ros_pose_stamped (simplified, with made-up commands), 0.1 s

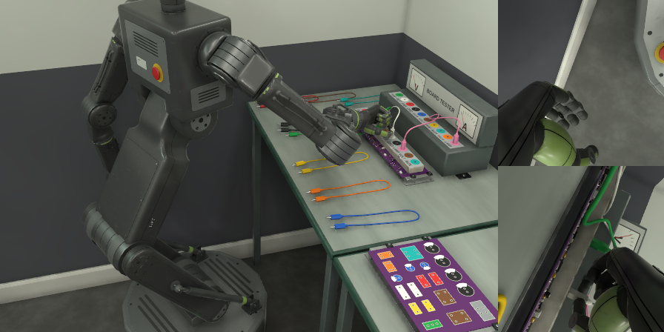R 585 -319 860, 52 -80 -28, 84 55 0, 1, tips 17 35 107, 18 56 109, 7 45 63, -10 43 56, -22 42 50. L -162 304 439, -69 -32 -65, -40 -58 71, 36, tips 15 -21 124, 21 -72 126, 4 -73 125, -12 -73 122, -27 -75 109. Base. Camera -648 -1121 1668, 52 65 -55, 78 -63 -1
right_pose: {position: {x: 0.5851, y: -0.3188, z: 0.8596}, orientation: {x: 0.382, y: 0.704, z: -0.285, w: 0.526}}
right_gripper: {position: 0.0007}
right_thumb: {thumb_x: 0.0174, thumb_y: 0.0346, thumb_z: 0.1070}
right_index: {index_x: 0.0185, index_y: 0.0557, index_z: 0.1086}
right_middle: {middle_x: 0.0068, middle_y: 0.0448, middle_z: 0.0628}
right_ring: {ring_x: -0.0099, ring_y: 0.0433, ring_z: 0.0555}
right_little: {little_x: -0.0220, little_y: 0.0422, little_z: 0.0505}
left_pose: {position: {x: -0.1620, y: 0.3036, z: 0.4385}, orientation: {x: 0.844, y: -0.340, z: -0.284, w: 0.304}}
left_gripper: {position: 0.0361}
left_thumb: {thumb_x: 0.0153, thumb_y: -0.0213, thumb_z: 0.1245}
left_index: {index_x: 0.0210, index_y: -0.0723, index_z: 0.1256}
left_middle: {middle_x: 0.0041, middle_y: -0.0725, middle_z: 0.1252}
left_ring: {ring_x: -0.0124, ring_y: -0.0730, ring_z: 0.1217}
left_little: {little_x: -0.0272, little_y: -0.0754, little_z: 0.1092}
base: {forward: 0.0000, left: 0.0000, turn_left: 0.000}

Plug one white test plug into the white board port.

right_pose: {position: {x: 0.5823, y: -0.3175, z: 0.8474}, orientation: {x: 0.387, y: 0.704, z: -0.278, w: 0.527}}
right_gripper: {position: 0.0000}
right_thumb: {thumb_x: 0.0220, thumb_y: 0.0605, thumb_z: 0.0887}
right_index: {index_x: 0.0249, index_y: 0.0318, index_z: 0.0885}
right_middle: {middle_x: 0.0068, middle_y: 0.0448, middle_z: 0.0629}
right_ring: {ring_x: -0.0100, ring_y: 0.0434, ring_z: 0.0554}
right_little: {little_x: -0.0214, little_y: 0.0415, little_z: 0.0509}
left_pose: {position: {x: -0.1616, y: 0.3036, z: 0.4386}, orientation: {x: 0.844, y: -0.339, z: -0.285, w: 0.304}}
left_gripper: {position: 0.0366}
left_thumb: {thumb_x: 0.0154, thumb_y: -0.0211, thumb_z: 0.1245}
left_index: {index_x: 0.0210, index_y: -0.0724, index_z: 0.1257}
left_middle: {middle_x: 0.0041, middle_y: -0.0732, middle_z: 0.1252}
left_ring: {ring_x: -0.0125, ring_y: -0.0729, ring_z: 0.1217}
left_little: {little_x: -0.0272, little_y: -0.0760, little_z: 0.1095}
